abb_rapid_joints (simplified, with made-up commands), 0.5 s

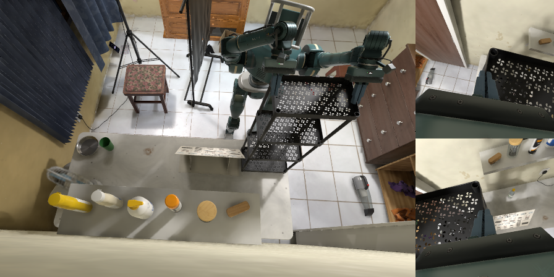R joints 145 11 -84 47 95 -106 37, 492 -110 843, 64 0 -76, 1 -100 1, 2. L joints 143 22 -85 51 93 -105 30, 509 198 838, 65 0 -76, 1 -100 0, 3. Torso joints 497. Base. Camera 1008 -351 1582, -39 0 -92, -5 100 2
T_ROB_R: MoveAbsJ [144.6,11.2,-84.4,47.3,94.9,-105.8,37.0], v10, fine, tool0;
T_ROB_R: g_MoveTo 2.4;
T_ROB_L: MoveAbsJ [142.9,21.7,-84.6,50.7,92.8,-105.3,30.5], v10, fine, tool0;
T_ROB_L: g_MoveTo 2.6;
Set_torso [496.5];
Set_base [0.0,0.0,0.0];

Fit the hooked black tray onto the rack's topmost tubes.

T_ROB_R: MoveAbsJ [143.8,13.2,-84.0,51.8,95.1,-105.2,39.2], v40, fine, tool0;
T_ROB_R: g_MoveTo 0.2;
T_ROB_L: MoveAbsJ [142.0,23.2,-84.3,54.3,92.8,-104.8,32.5], v30, fine, tool0;
T_ROB_L: g_MoveTo 0.5;
Set_base [-0.1,0.1,0.0];
